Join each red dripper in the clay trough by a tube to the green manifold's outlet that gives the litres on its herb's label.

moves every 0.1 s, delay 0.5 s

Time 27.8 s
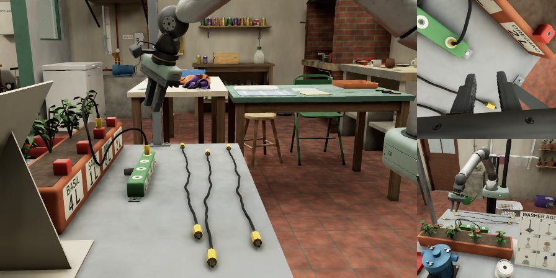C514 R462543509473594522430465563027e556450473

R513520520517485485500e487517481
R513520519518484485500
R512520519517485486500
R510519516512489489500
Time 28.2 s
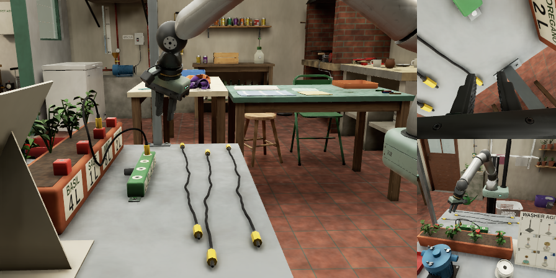C514 R469551518486590541411471535027e552454469

R509516514508493493500
R506508509
R502502501501499499500
hold
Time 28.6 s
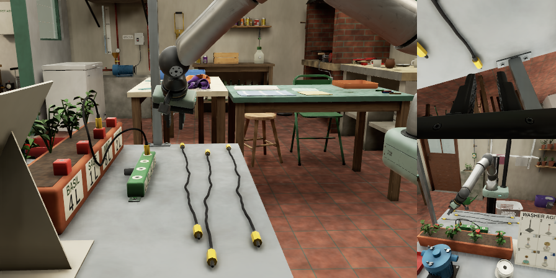C514 R476560527494579561401488506027e547461462

R499500500
R499501501
R500505507
R499509514500499500500
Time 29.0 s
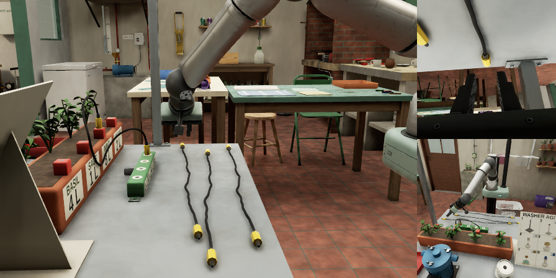C514 R479566533495571570400500493027e543467458

R499513518500498500500
R499516517500497501500
R499518513
R499518509500499500500
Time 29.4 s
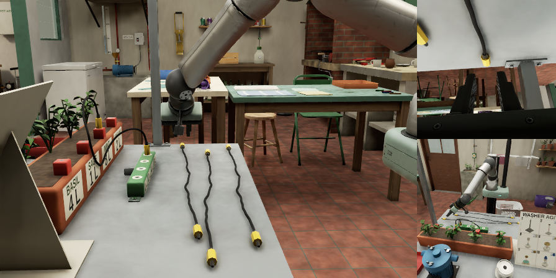C514 R479566533495571571400500493027e543468458

R499514505
R500510502
R500505500
hold
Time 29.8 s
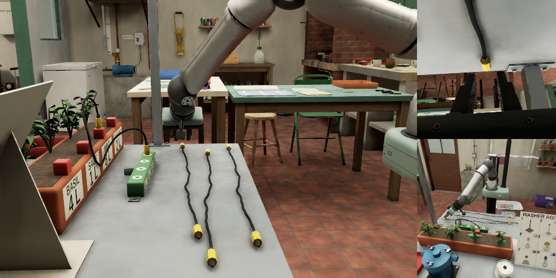C514 R479572540493571570401500490027e541472462

hold
R500502500500500500474
hold
hold
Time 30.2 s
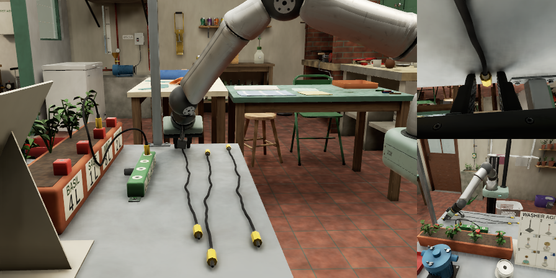C514 R478578543492571570401500489027e539477464

hold
hold
hold
R497492499499500501500
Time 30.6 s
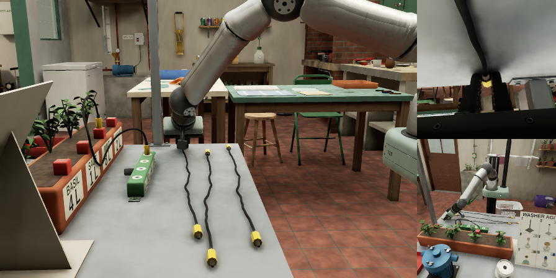C514 R479578543492570571401500489013e539477463

R494482497497502502500
R491474495493507506500
R488471494487512511500
R486471494484515513500
R485473494483516514500
R482475492483517515500
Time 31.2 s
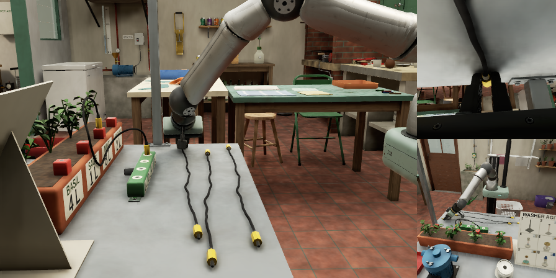C514 R478577543492571570401499489012e540476463

R482476492483517515500
R481478492483516515500
R480479492482516515500
R480480492482516514500
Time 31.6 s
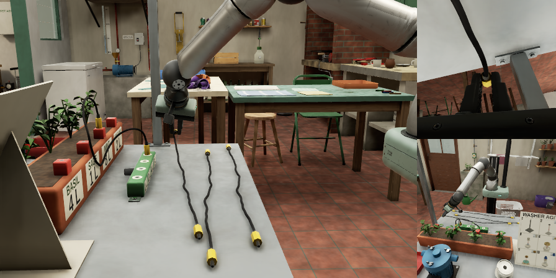C514 R473565540492580559401485507012e545467472

R480481492483516514500
R479484491483517515500
R479487491483517515500
R478491491483516515500
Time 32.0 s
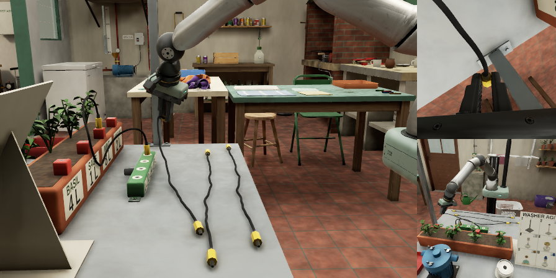C514 R465554537484591540413469537012e549462481

R478493490483516515500
R478496490483516515500
R479499490483516515500
R479502492483517515500
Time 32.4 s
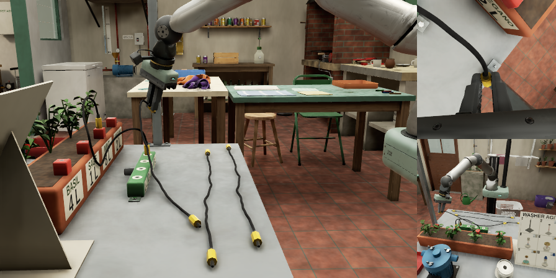C514 R456546533471594520434465566012e552462489

R478502493483516515500
R477502496484515514500
R477501498486514513500
R478501498491509508500
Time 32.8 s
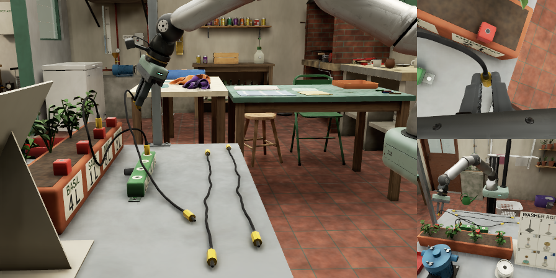C514 R446542528454588506461474588012e553463493

R482501498496504503500
R490501499499501501500
hold
R500500501
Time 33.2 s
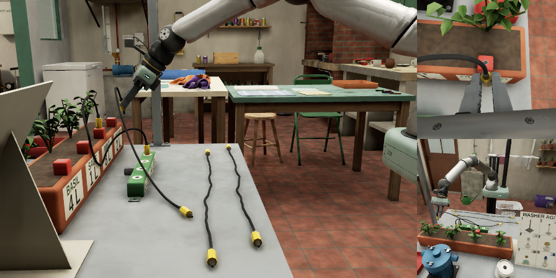C514 R436543525436576498488492599013e554466498

hold
hold
hold
R500503500
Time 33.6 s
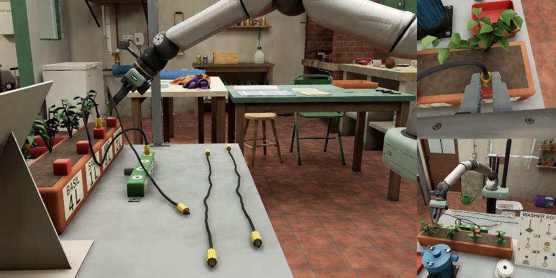C514 R429544525430571498498500600013e551472499

R501506499
R501507499
R500506500
R500509501501500499500
R501512501
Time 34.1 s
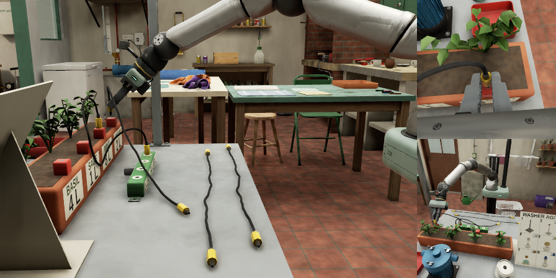C514 R428544525430571498497500600012e551472499

R502519500500500497500
R503526500
R503529500500499495500
R504533500
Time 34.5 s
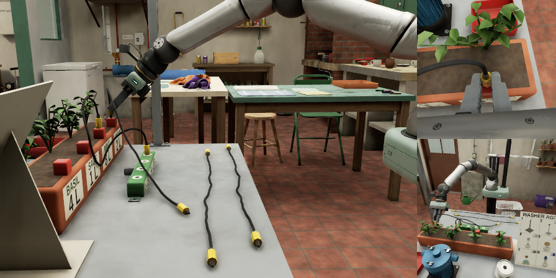C514 R429546525430571498497500600012e551473499

R503533500499500493500
R504530500
R503522500500500495500
R502513500500500496500
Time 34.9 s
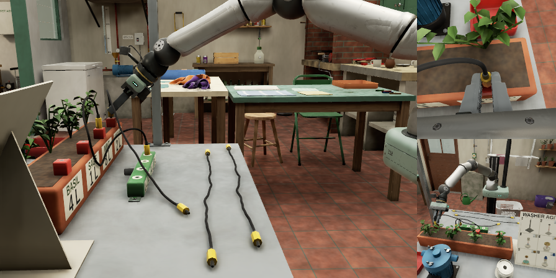C514 R429547525429570499498499600012e550474500

R501504500500500498500
R500497500500500499500
R499495500
hold
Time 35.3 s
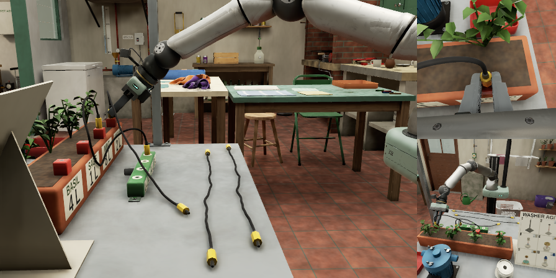C514 R429549525429570498497499600013e550475500

hold
R500496500500500501513
R500497500
hold
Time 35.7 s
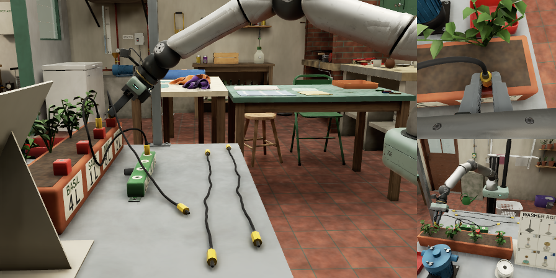C514 R429549525429571498497500600013e551474500

R501502500
R506494500
R512485500
R519476499498502496500
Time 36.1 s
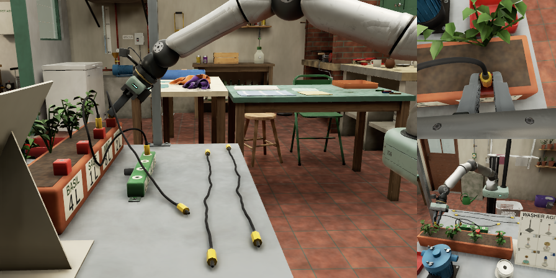C514 R428548525430571499497499600026e550474499

R523473497496504492500
R524477491495505490500
R524485485494506488500
R524495477493507486500
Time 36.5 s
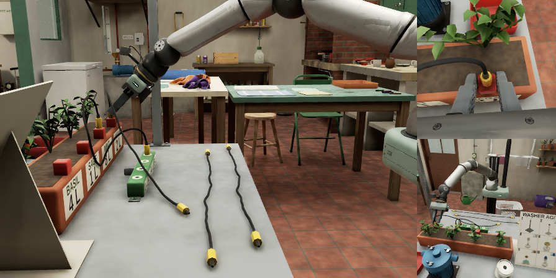C514 R430547525429571498497500600026e551472500

R524503470493508485500
R525510461492509482500
R527513454490510479500
R529516450489511478500
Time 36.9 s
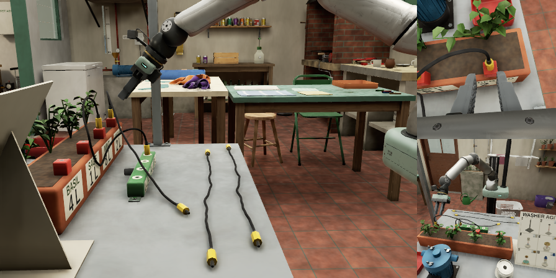C514 R439536523436577498503505600026e556460495

R529517449489512477500
R528518448489512477500
R526520447489511477500
R523521447488511477500
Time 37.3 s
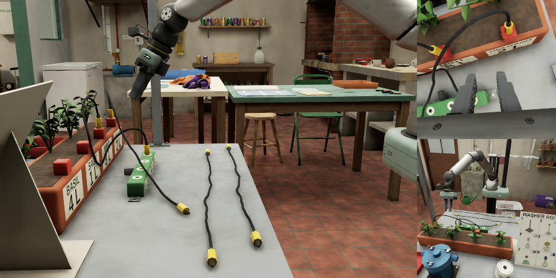C514 R450536510455589495517514598026e556454484

R520521446488512477500
R518522447489512477500
R516522447489511477500
R514523448488511478500
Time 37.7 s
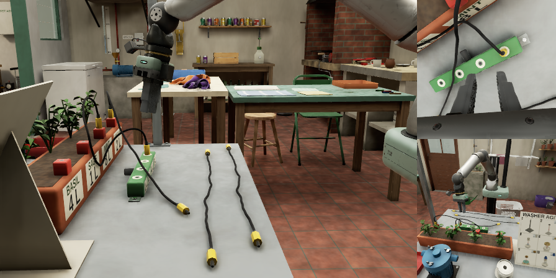C514 R463543488485598485540520590026e553454474

R513523450489511479500
R511521456490510481500
R509518462492508484500
R507514471494506490500
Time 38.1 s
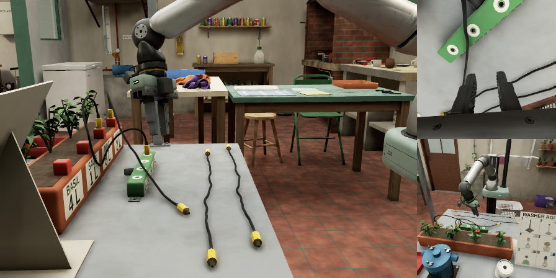C514 R472553464515594468562516577026e546464468

R505510478497503494500
R503505489
hold
hold
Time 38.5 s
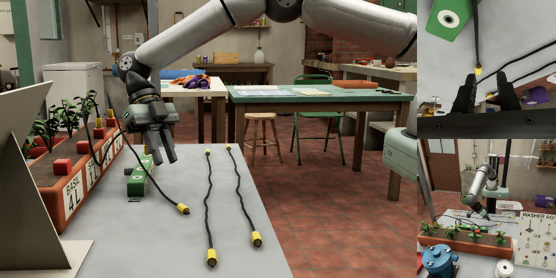C514 R478562443536578450577505564026e539479465

hold
R504504494499502500500
R509508487499503500500e503490492
R512512484500503500500
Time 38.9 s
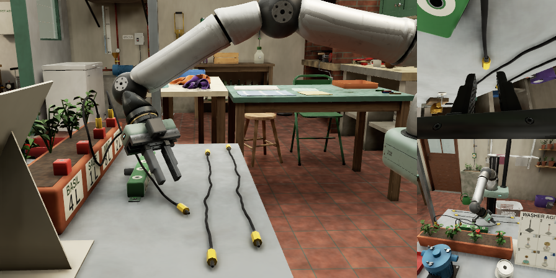C514 R480567433542571444581499559026e537485463

R512515484500504500500
R509517488500504500500
R506517492
R503515496
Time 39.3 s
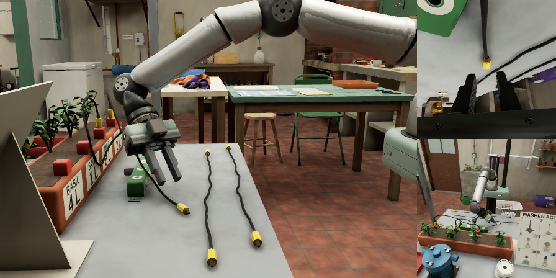C514 R481568432541571443581500558026e537484463

R501510498
R501505499
hold
R501503500500500500474
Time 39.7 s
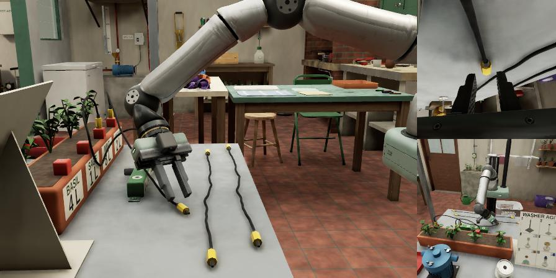C514 R485574425538571440584500554026e538481460

hold
R500503499
hold
hold
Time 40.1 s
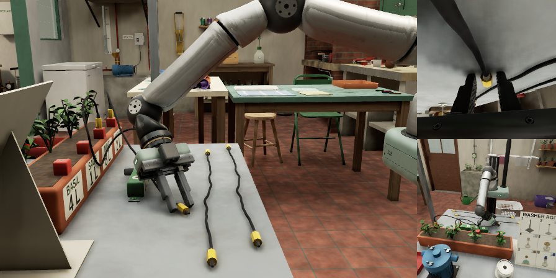C514 R486578424538571440585500553026e537483459

hold
R499493501
R497483504501499502500
R494474509505495509500
R491471513508492516500
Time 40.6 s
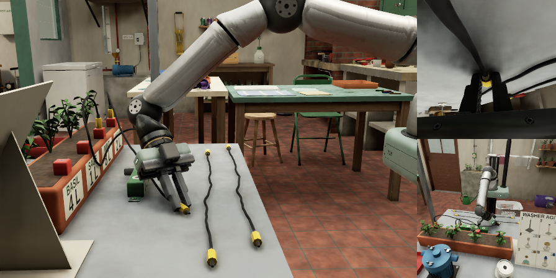C514 R486578424538571440585500553013e537483459

R489472516510490519500
R488476520511488520500
R487481521512488521500
R486484523512488522500
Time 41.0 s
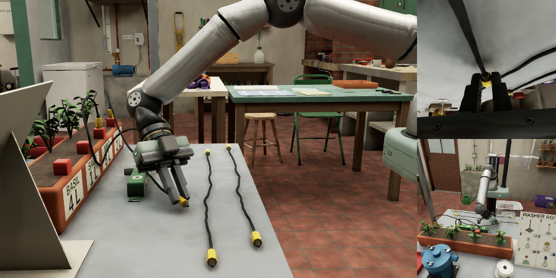C514 R486573426536573442584502555013e538480459

R487487523512488522500
R487489523512488521500
R487490523512489521500
R488492524511489521500
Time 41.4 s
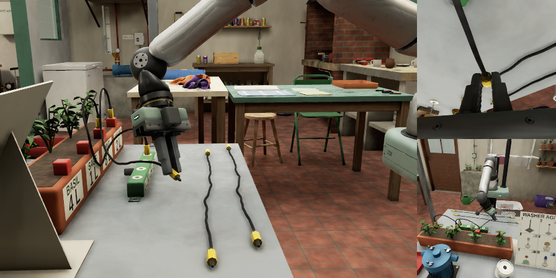C514 R481562433520589459571515569012e545465456

R489493524511488522500
R489495524512488522500
R489498524512489521500
R489500524511489521500
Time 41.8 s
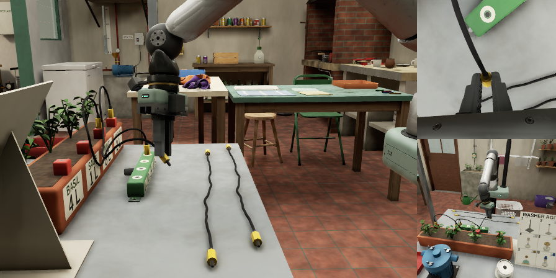C514 R475556443495597478550522584012e553452454

R488502523511488522500
R488504522511488522500
R487509517511490520500
R486514511509491517500
